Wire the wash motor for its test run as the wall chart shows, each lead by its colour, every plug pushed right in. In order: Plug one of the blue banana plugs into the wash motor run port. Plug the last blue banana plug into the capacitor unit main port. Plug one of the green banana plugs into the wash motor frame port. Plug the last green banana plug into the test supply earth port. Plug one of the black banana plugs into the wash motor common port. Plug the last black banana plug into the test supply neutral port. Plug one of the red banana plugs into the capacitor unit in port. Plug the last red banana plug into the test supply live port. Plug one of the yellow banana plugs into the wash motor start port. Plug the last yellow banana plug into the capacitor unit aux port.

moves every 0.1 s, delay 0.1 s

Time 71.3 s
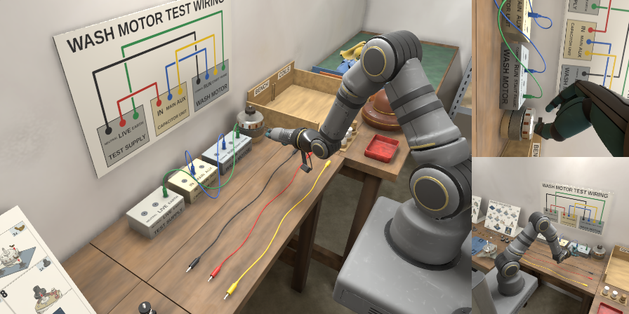C537 R539658487509562578408475530014t513521605i513558605m505536562e574562413

R534544533489530479500
R522542523491523483500
R511535515494516487500
R504522508
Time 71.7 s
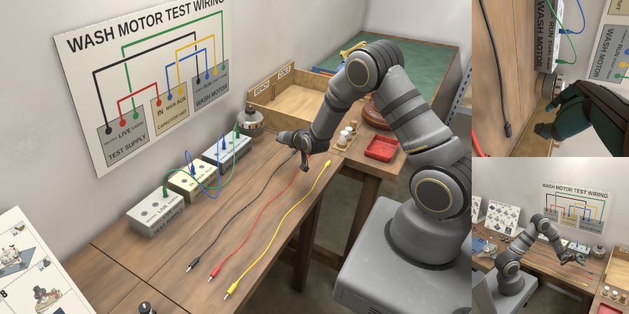C537 R547670494537565566416494553014t513521605i513558605m505536562e566569414

R501512503499505496500
hold
R500502500500501499500
hold
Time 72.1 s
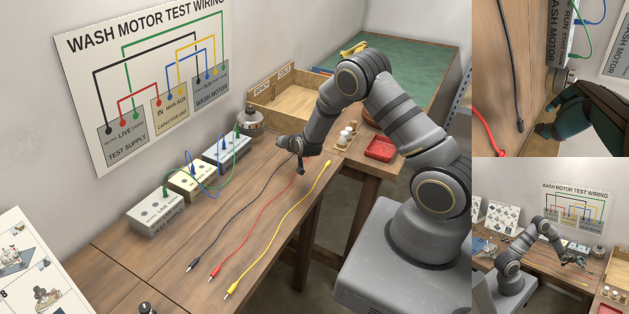C537 R547672494541564565417496556014t513521605i513558605m505536562e564572415

hold
R503504506t500502500i500498500
R506509512t500506499i501496500
R512516521t500502500i500499500
R515521526500501500500t500506499i500496499
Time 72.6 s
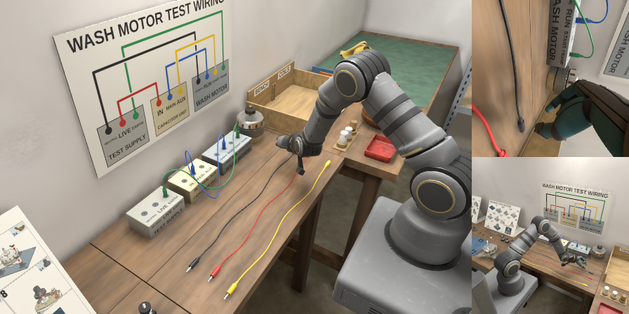C537 R549674497541564565417497556009t513524604i513555605m505536562e564574417

R515524525t500499500i499500500
R513524520
R509522513
R505518508
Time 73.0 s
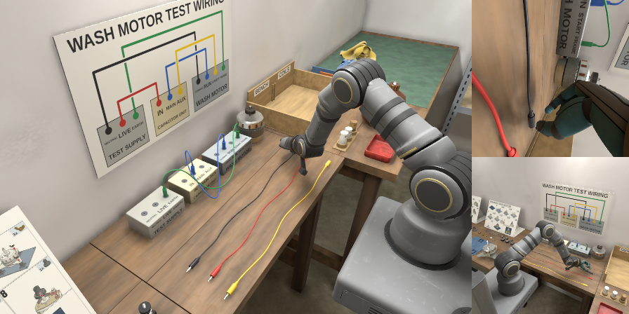C537 R553681504542564564418497557009t513524604i512555605m505536562e565582422

R502512504
hold
hold
hold
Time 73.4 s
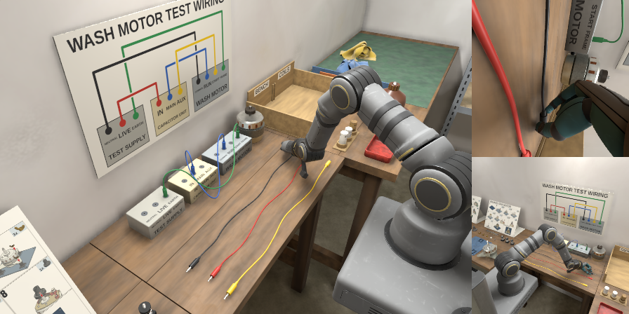C537 R554684505542564564418497557010t512524604i512555605m505536562e565584423

hold
Rt501502500i500498500
Rt501504500i500495500
Ri501495500
Rt502504500i501495500
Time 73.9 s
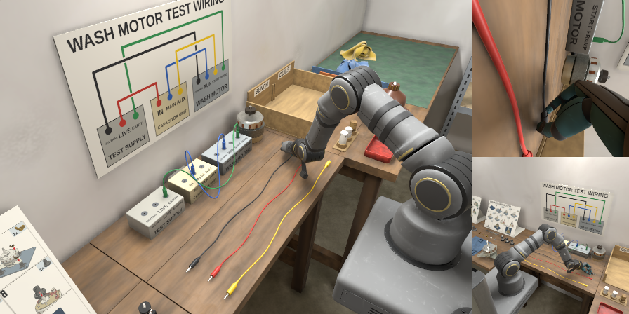C537 R554684505542564565418496557005t511526604i513552606m505536562e565584423

Rt502504500i501494500
Rt501504500i501494500
Rt501504500i501493499
R501501500t501502499i501495498
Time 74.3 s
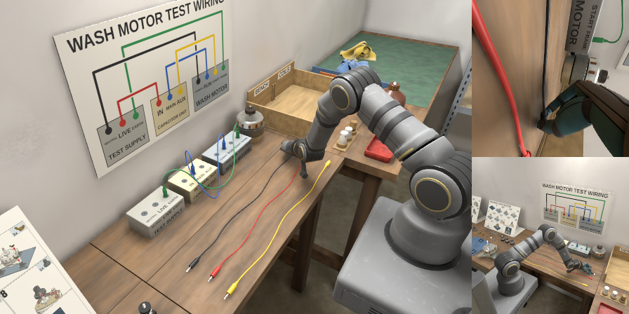C537 R553684505541564565418496556002t512528605i513550607m505536562e565584423

Rt501506498i501491497m500500499
Rt502509497i502488496m500500497
R501500500i502489496
R500494500t502510497i502489496m500500497
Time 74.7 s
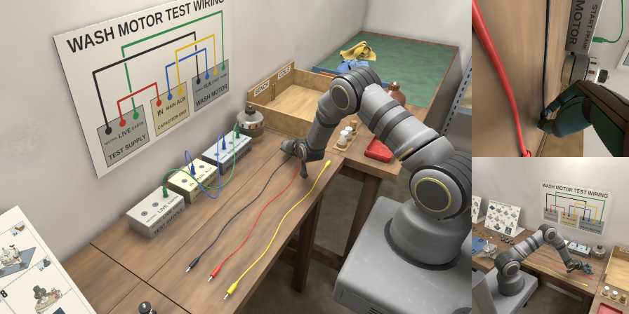C537 R554684505541564565418496556001t512529604i513549606m505536560e565584423

R500487499m500500497
R499475498499502503500t501508498i501491497e508478494
R498465496498505507500t501505499i501494499m500500497
R496459495497508512500i501495499
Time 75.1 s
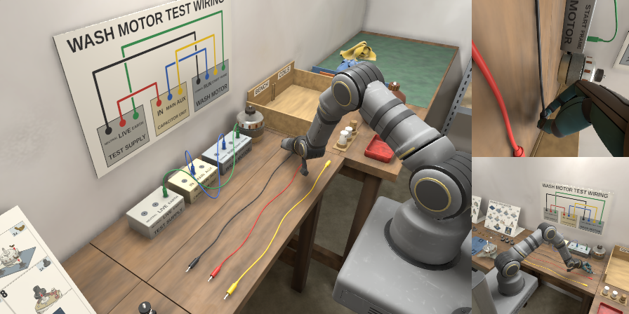C537 R553678504541566563418495558002t512528604i513548606m505537557e567579422

R495457493497510515500
R495460492496511516500
R495465492497510515500m500500501
R496472494497508512500
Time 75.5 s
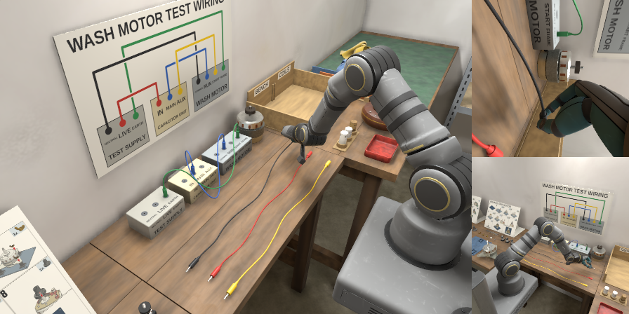C537 R552665501536574557428484567002t513528605i514548606m505537556e570569417

R497480496498506509500
R498487498
hold
hold
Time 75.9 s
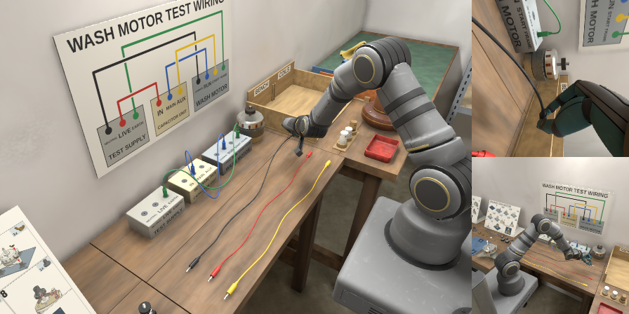C537 R551661501533577554431480570002t513528605i514548606m505537557e572566415

hold
hold
R496497498499503504500
R492494495498506509500
R485488490496511516500
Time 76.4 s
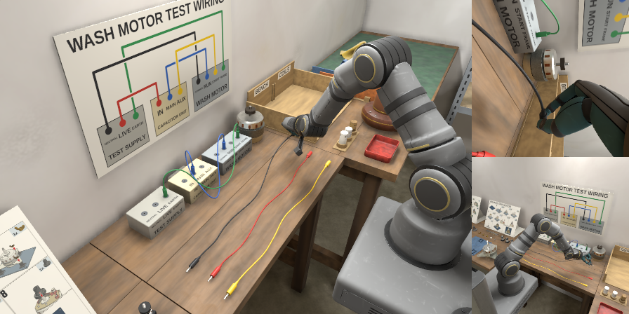C537 R550661500533578554433479571002t513528605i514548606m505537557e572565414

R480483486495515523500
R475479483494519529500
R472477481493522532500
R470477479492523534500
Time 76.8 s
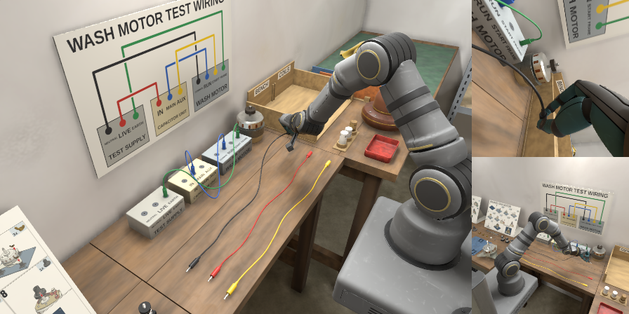C537 R544657496521587546450469581002t513528605i514548606m505537557e572561410

R468478478492523535500
R467479477492523535500
R466481476492523535500
R465483474492524535500
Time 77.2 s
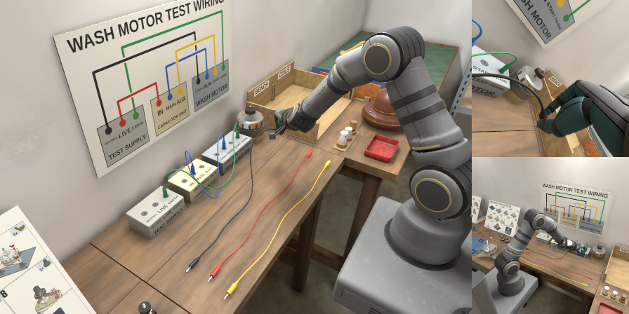C537 R534650489498593537484464592002t513528605i514548606m505537557e573557406

R464485473492524535500
R463487472492524535500t500506498
R462488472492523535500
R459490473492523535500e495501496
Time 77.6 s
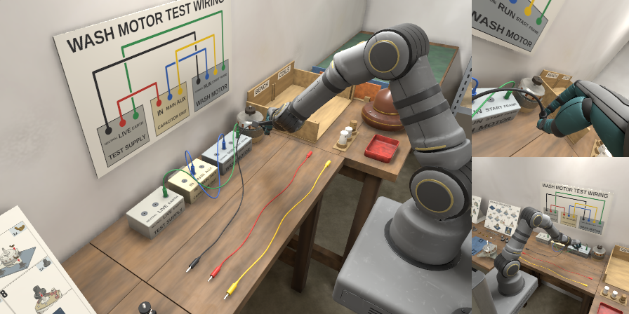C537 R522645481472590533520471594002t512528605i514548606m505537557e572556403

R455491476492523534500e491505500
R446492487493521531500t501507498i501494497
R438493502494518527500t501508498i501493497m500501499
R433497519496513520500i501492497m500501498
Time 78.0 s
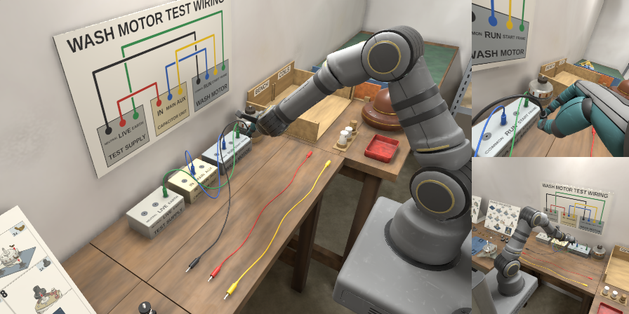C537 R507642475450579537548490587001t512528604i514548606m505537557e568559404

R435503530497508513500t501509497i501491497
R449518529498504508500t501510497i501490497m500500498
R467533522499502504500t502510497m500500498
R483544512
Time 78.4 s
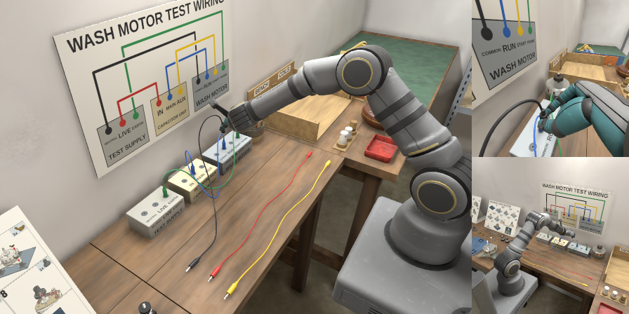C537 R488644483443572539557501582001t512529604i513548606m505538554e559572410

R493547506
R498542502
R501533501t501509497i501492497
R501521500t501505499i501493498
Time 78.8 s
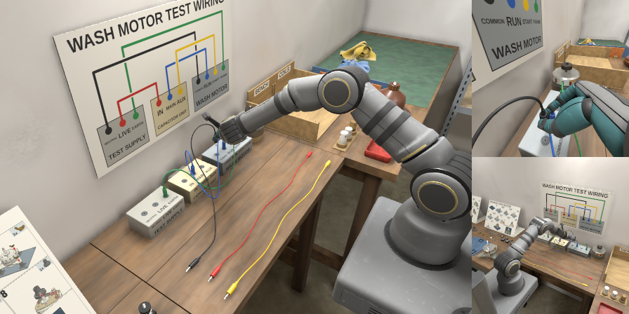C537 R485658485442572539557502582001t512529604i513548606m505538553e554581412

Rt501504499i501494498m500500501
Rm500499502
Rm500499503
hold
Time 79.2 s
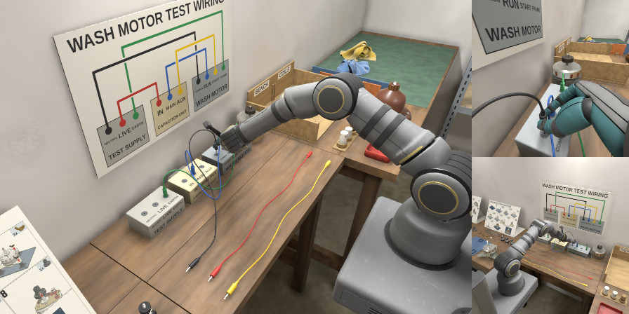C537 R486661485442572539557501582002t512528605i513548606m505537555e554583413

hold
R500502500
R500504499
R500506499
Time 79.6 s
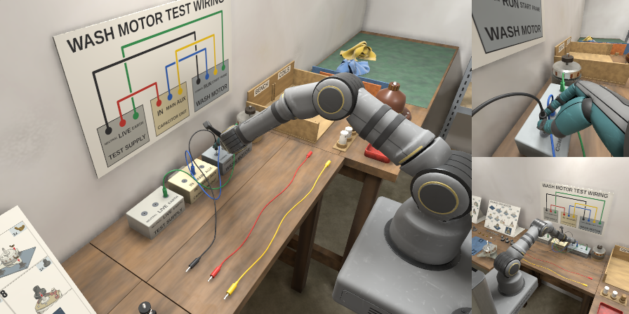C537 R486662485442572539557501582002t512528605i513548606m505537556e553583413

R501507499
R501505500
hold
hold
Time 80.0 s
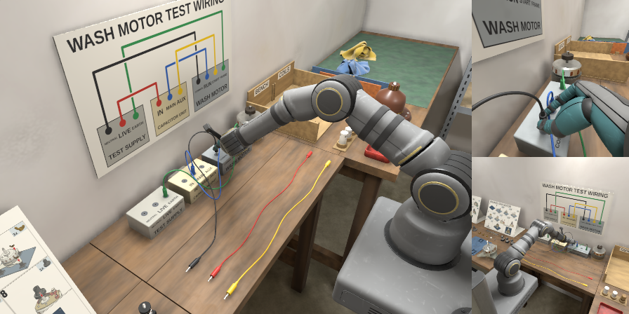C537 R486663485442572539557501582002t512528605i513548606m505537556e553584413

hold
Rt501509497i501491497
R500501500t502514496i503487495m500500499
R500503501t502515495i503486494m500501498
R500506501
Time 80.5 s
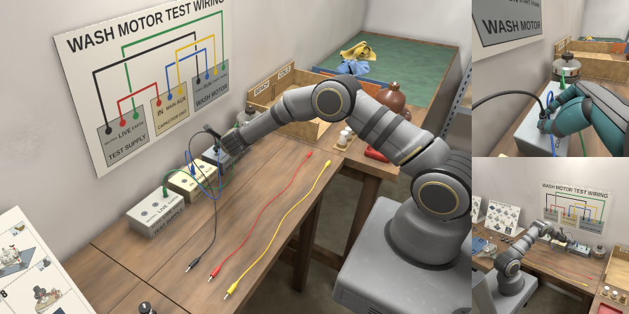C537 R486664485442572539557501582001t512529604i515547606m505537556e553584413

R500509501m500501498
R500511501t502515495i501485494
R500513501t502518493i501482492
R500512501t502521492i501479490m500500499
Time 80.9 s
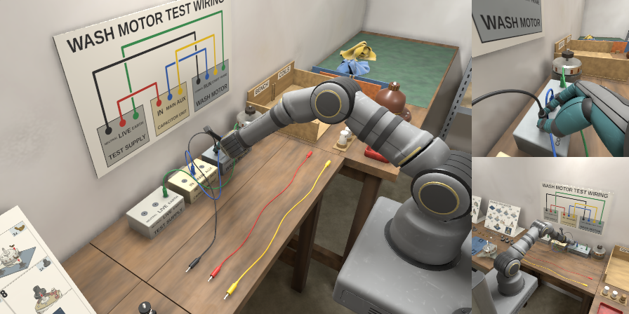C537 R486666485442571539557501582001t513529604i518547606m505538554e552586413

R499511500t502523490i501476488
Rt502526488i504474486
Rt503528486i506472484
R499505500
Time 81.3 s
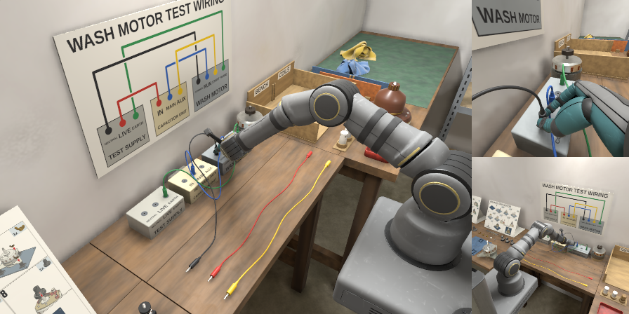C537 R486667485442571540558501582000t514529604i514547605m505538553e552587413

hold
hold
R500502500t502525489i505475487m500500501
R500500500t500512495i502488494m500500502
Rt500497499i500505499m500500505
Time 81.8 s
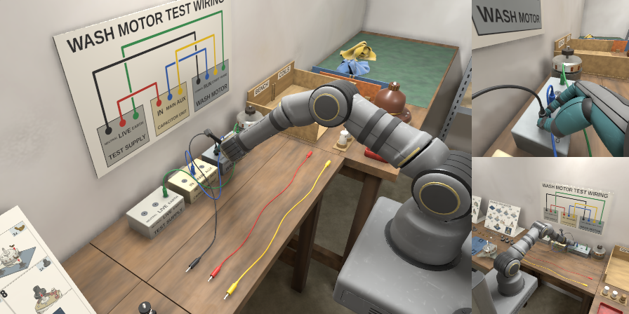C537 R486667485442571540557501582000t514529604i514547605m505538553e552587413

R501499500t499492500i499510500m500499505
R505494497t499491501i499511501
R511484493i499510501m500500502
R516469487501500501500t500497500i500507500m500500502
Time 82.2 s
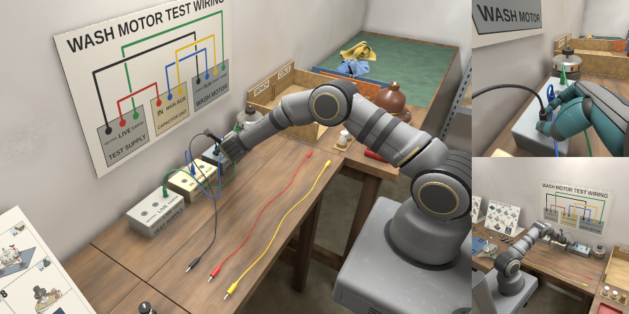C537 R486667484442572539557501582012t512522604i513556605m506537558e553584413

R520456478503500503500t501500500
R518452459508498508500i500501500m500500502
R515456438512495513500t500501500i500498500m500500503
R509466421515488516500i500497500e513458467
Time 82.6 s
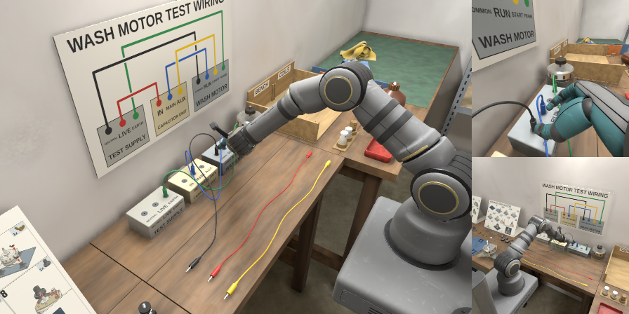C537 R492653475438566543556499583015t513521604i513561605m506537561e557570407

R503475413516480515500i500497500e510468471
R497485413514471511500
R492492418513464506500
R489500423510460502500
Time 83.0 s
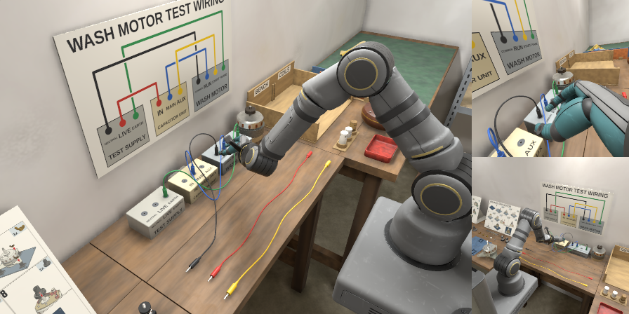C537 R491646449421551535535491593014t513521604i513558605m506537563e560561399

R489505427508458499500
R489510431506457497500
R491515435504456495500
R492520439501456493500
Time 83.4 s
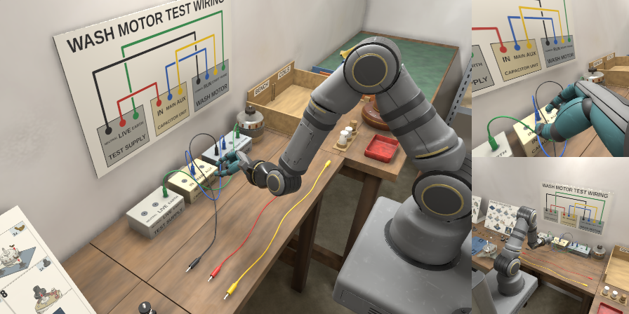C537 R487648430414551508499484599014t513521604i513558605m506537563e561560397

R493524443499456492500
R493528445498457491500
R492533449497457490500
R491540455496459490500
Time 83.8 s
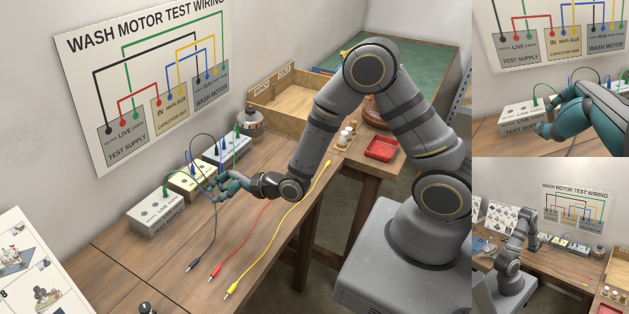C537 R485655411423557471456486588014t513521604i513558605m506537563e560562400

R490546463496462491500
R491544474496470493500
R492536484497478495500
R495523492
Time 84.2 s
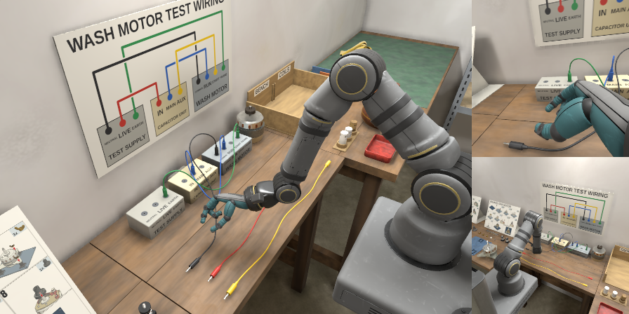C537 R482668399445561443426494567014t513521604i513558605m506537563e556571407

R498513497
hold
hold
hold
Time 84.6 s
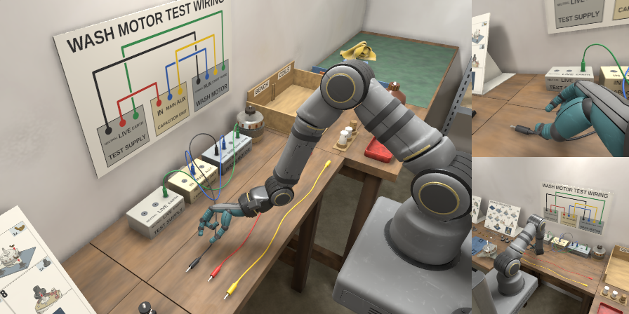C537 R481672398450561439421496561014t513521604i513558605m506537563e555574409

hold
R497503495t500502500i500498500
R493508489t500505499i500495499m500500499
R487515481500499500500t500501500i500498500
R484520476t501505499i501494499
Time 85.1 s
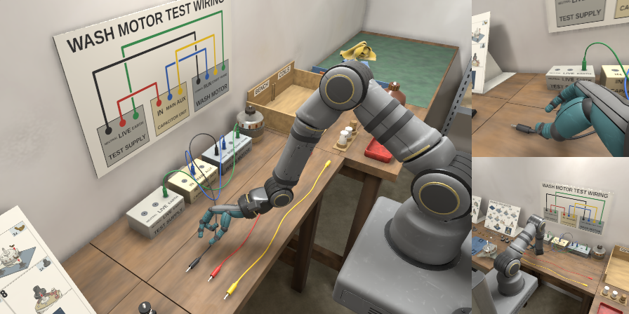C537 R480674396451561438420496560009t513524604i513555605m506537562e554576408

R484523476t501512497i502488497m500500497
R487523481t500499500i500501500m500500501
R492520487t499495501i499506501
R495517493m500500502
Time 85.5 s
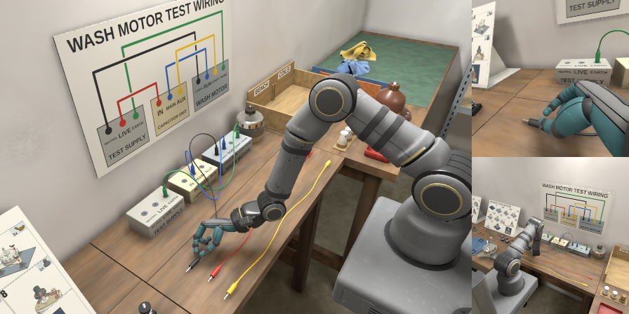C537 R476680389451561438420496560002t513528603i514550604m506537561e549583407

hold
hold
hold
R500502500
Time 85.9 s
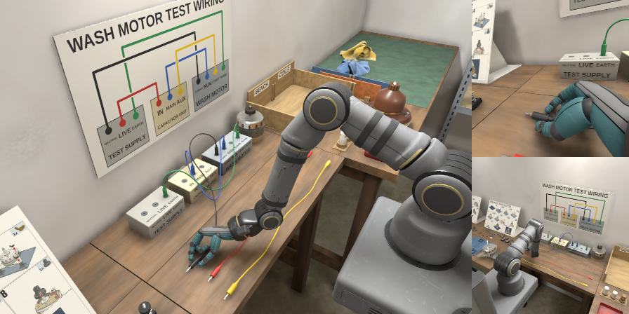C537 R475684388451561438420496560010t515524604i513556605m506537563e547585407

R500502500500500499500t498499501
Rt497499501
hold
Rt498504499i500496499m500500499
Rt499508498i501491498m500500497
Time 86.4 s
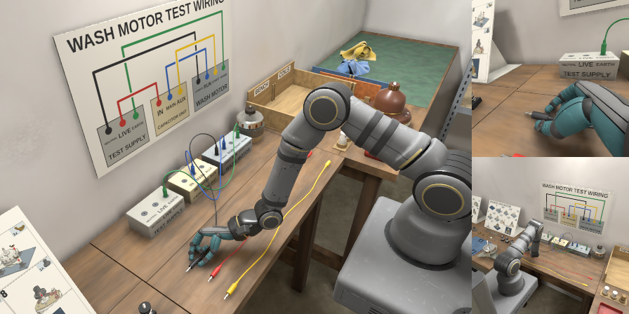C537 R475684388451562438420497560008t515525604i513554605m506537562e547585407

R500501500t499509497
R500500500m500500497
Ri500496499m500500497
hold
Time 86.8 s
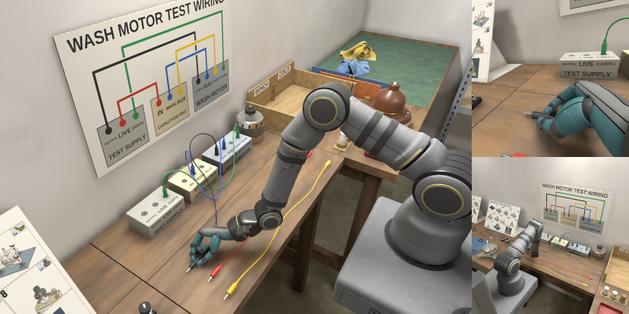C537 R475684388451562438420497560001t515529603i514550604m506537558e547585407

Rt499504499i501495499m500500497
hold
Rt500505499m500500498
R500499501t499502500i500497499m500500498
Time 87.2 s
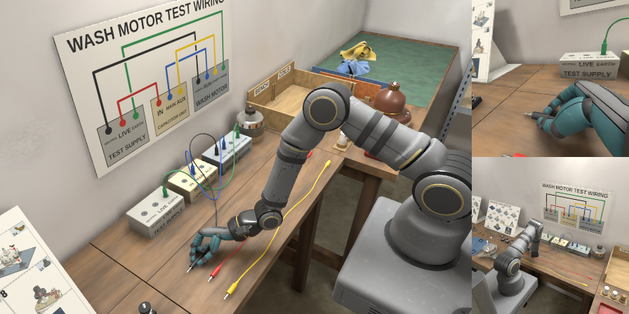C537 R475684388451562438420497560001t515530603i514550604m506537556e547585407

R500493501t499500501i500499500
R500486501501500500500m499500500
R501474502504498501500t500502500i500499500m500500501
R503465504508495502500i500498499m500500502
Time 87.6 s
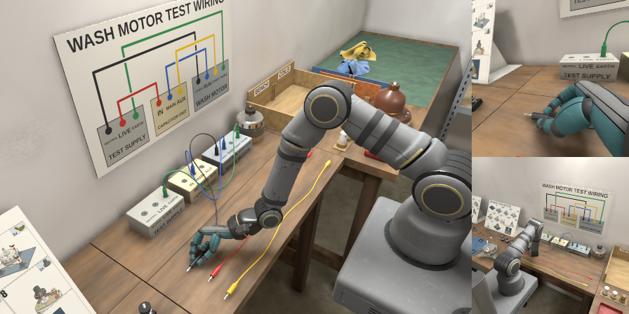C537 R475680388452563439420496559003t514529604i514550605m505537555e548582406

R504459506512492502500t501503499
R505458508515490503500
R506461508515489502500
R506465508515489502500m500500501
